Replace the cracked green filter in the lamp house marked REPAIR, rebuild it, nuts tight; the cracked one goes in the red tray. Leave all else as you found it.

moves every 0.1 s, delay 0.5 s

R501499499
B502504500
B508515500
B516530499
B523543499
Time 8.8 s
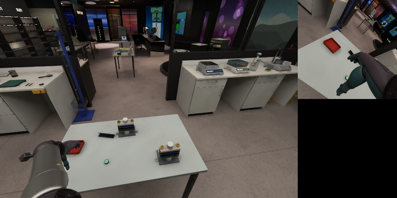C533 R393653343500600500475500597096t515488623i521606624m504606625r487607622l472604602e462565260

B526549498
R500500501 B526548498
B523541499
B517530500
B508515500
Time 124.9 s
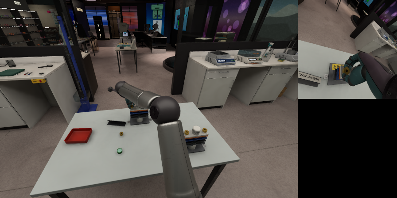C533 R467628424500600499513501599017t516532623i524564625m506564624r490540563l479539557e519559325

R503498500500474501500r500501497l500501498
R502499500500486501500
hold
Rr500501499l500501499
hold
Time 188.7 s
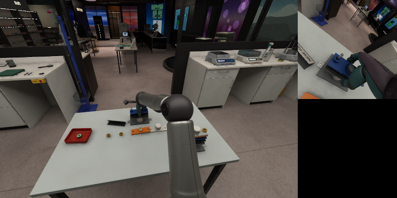C533 R481646426500600500484500599056t515512624i523583625m506583625r490541559l478541553e522559325

Rr500500502
hold
R501498499
R501493499
R501487499
R500477499
R500469499e507495495
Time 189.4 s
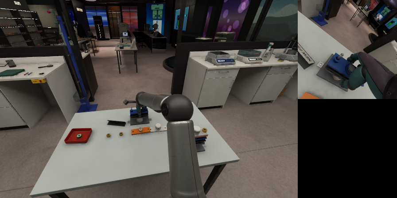C533 R481646426500600500484500599056t515511624i523582625m506582625r490540566l478539559e522559325

R501460499
R502457497
R503459488500500499500
R503466475500500498500
R505478460500500497500
R506490449501500496500
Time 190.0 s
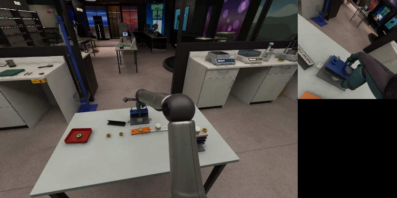C533 R481640426500600500484500599056t515511624i523582625m506582625r490540566l478539559e523557324

R507504445501500496500
R507516447500500496500
R506531460500500497500
R504543473500500497500
R503550486
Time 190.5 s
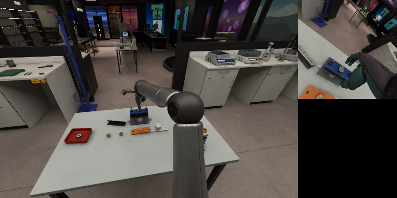C533 R482624417502600501484500599056t515511624i523582625m506582625r490540566l478539559e525547311

R501550493
R501540497
R501529499
R501516499
hold
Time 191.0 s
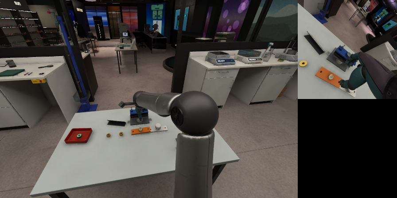C533 R484633401507600502484499599056t515511624i523582625m506582625r490540566l478539559e523542301

hold
R501499500
hold
R501500500
R501506500
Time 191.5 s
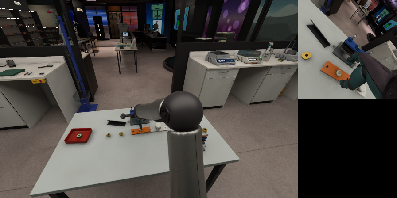C533 R484649399508600501484500599056t515511624i523582625m506582625r490540566l478539559e518545306

R501513500500501501500
R501521499
R501525499e491508513
R500525499e490509513
R501523499e490509511
R501518499e489507507
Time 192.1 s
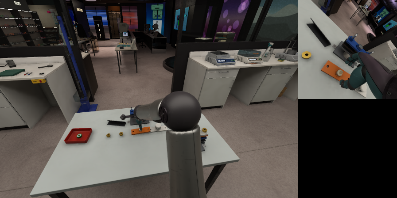C533 R484651399508600502484500599056t515511624i523582625m506582625r490540566l478539559e518546307

R501512499e491505505
Re495503503
hold
hold
Rt500506500i500494500m500494500
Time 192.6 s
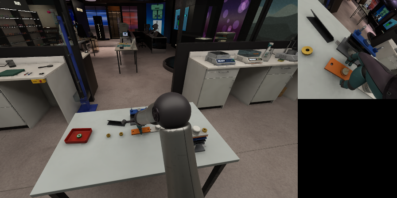C533 R484662399507600501485500599056t515511624i523582625m506582625r490540566l478539559e513549312

Rt500512500i500488500m500488500
Rt500508500i500492500m500492500
Rt500508499i500497499m500497499r500500499
R501500499t501519496i499494498m500494497r500500497l501500498
Rt503530492i499488497m499488495
Rt503529492i499486498m499486496r500500497l501500497
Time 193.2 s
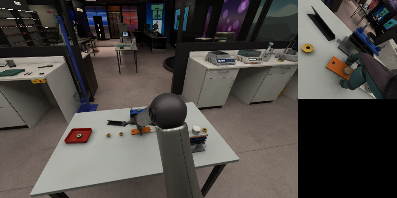C533 R484663399507600501485500599051t515514624i523579625m506579625r490540566l478539559e512550312

Rt503530491i499484497m499483495r500500497
Ri499483497l501500498
Rr500500497l500500498
Rl500500498
hold
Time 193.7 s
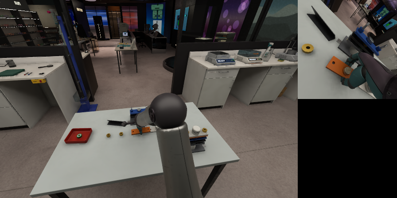C533 R484664399507600501485500599041t515520624i523575625m506576625r490540564l479540558e511550312

R501498500r500501497l500501498
R501492500
R501483500
R500470499t502531491r500501498l500501498
R500460499
R501449499
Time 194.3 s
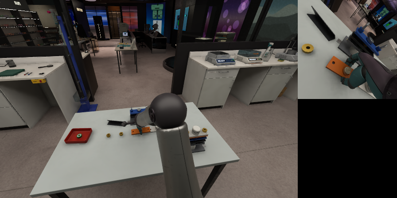C533 R484664399507600501485500599040t515520624i524575625m506575625r490540559l479540554e511550312

R501442499r499502499
R501438499
R500438501
R499445512499499501500
R497456526499499502500
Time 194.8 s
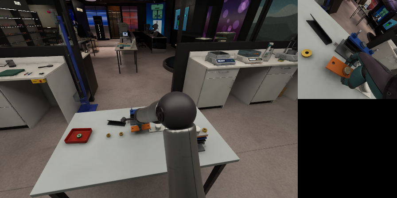C533 R484654399507600501485500599040t515519624i524574625m506575625r490542556l478541551e516547309

R496473543499500503500
R494487555499500504500
R494496557499500505500
R495500552500500505500
R497505536
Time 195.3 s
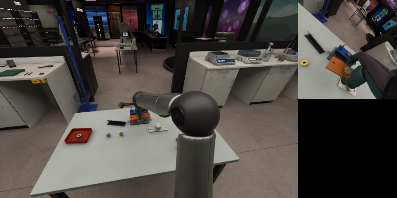C533 R484627403507600501485500599040t515519624i524574625m506575625r490543555l478541551e525542302

R498509520501500502500
R499508508
R500504502
hold
hold
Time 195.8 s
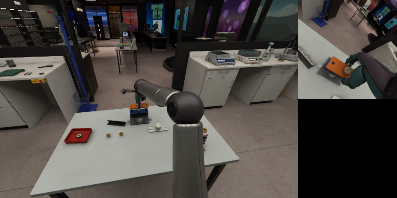C533 R481624423501600499485501599040t515520624i524574625m506575625r490543555l478541551e524551316

hold
hold
R500500499
R500502499m500485496
R500504499
R501504499
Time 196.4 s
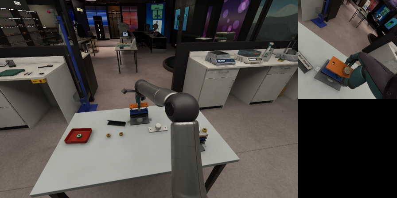C533 R481627427500600500485500599040t515519624i524574625m506575625r490543555l478541551e524555321

R501504499
R501504499
hold
hold
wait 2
R501504499
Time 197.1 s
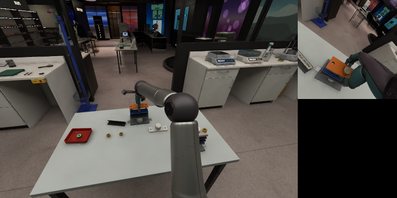C533 R480629427500600500485500599040t515520624i524574625m507575625r490543555l478541551e524555321

R501509499
R501512499e502504505
R501511499
R501508499t504531491i497484496
R501506499t503524494i498488497m500488496
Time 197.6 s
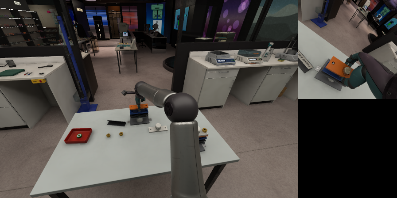C533 R480630427500600500485500599040t515520624i524574625m507575625r490543555l478541551e523555322

Rt501508499i500496499m500496499
Rt499499500i501501500m500501500
Rt499497500i501503500m500503500
Rt499495500i500505500m500505500
Rt500492500i500508500m500509500r500498504l500499504
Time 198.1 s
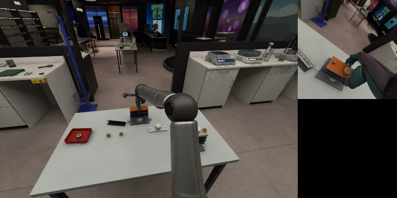C533 R480635427500600500485500599040t515520624i523575625m506575625r490543555l478541551e524556323

Rt500494500i500505500m500505500l500499503
Rt500497500i500502500m500502500r500498507l501498506
Rl501500503
Rt500501500r500500502l500500503
Rr500500502l500500502
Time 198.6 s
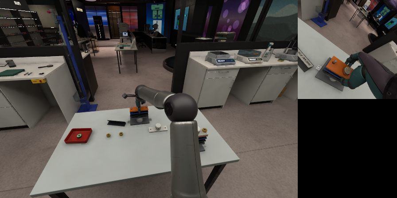C533 R480635427500600500485500599049t515515625i524579625m507579625r490543556l478541551e524556323

Rr500500502
hold
Rr500500502l501500501
R501498499
R501493499l501500501
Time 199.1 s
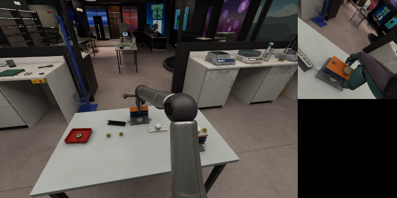C533 R480635427500600500485500599056t515511625i524582625m507582625r490541564l478540558e524556323

R501485499r500499501
R500474500
R502466498
R512464492t501508499i499496500m500496499r500500499
R524468484t500503500m500496500r500501500
R538479476500501500500t501512499i499494500m499494499r500500499l500500499
R547490470t499500500i500499500m499500500r500500501l500499500
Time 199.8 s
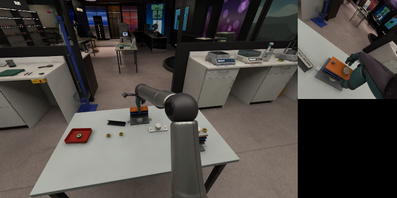C533 R481633426500600500485500599056t515511625i524582625m507582625r490540566l479539559e524556322

R552497466500501500500t500498500m500501500
R554500465500501500500l500500501
R552506466
R549516468499501500500
R539532475499501500500
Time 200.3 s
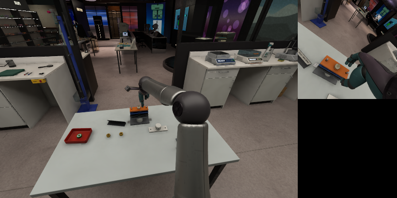C533 R489620421500600500485500599044t516519624i523577625m506578625r490540566l479540559e528550315

R527545482
R514553490r500500499
R506554495
R502546498
R500534499
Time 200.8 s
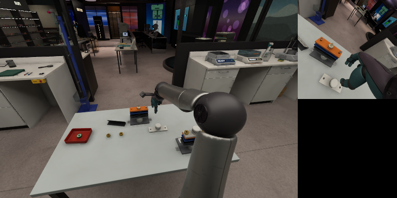C533 R512625406500600500487500599049t515515624i523578625m506579625r490540567l478539560e538542299

R500519499
hold
hold
hold
hold
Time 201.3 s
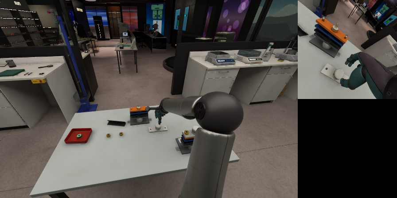C533 R516646404500600499487500599049t515515624i523578625m506579625r490540566l478539560e538545305

hold
hold
R500499499
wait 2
R500508499
R500516499
R500525499
R501526499
R501523499
R501515499
